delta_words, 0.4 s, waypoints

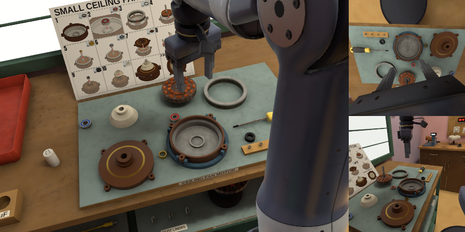R 11 440 517, 0 100 0, -85 0 -53, 67. Base. Camera 674, -6 73 68, 100 8 0

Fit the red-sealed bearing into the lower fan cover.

R left 56 down 132 away 72 tipaway 1 close 21 B500500500
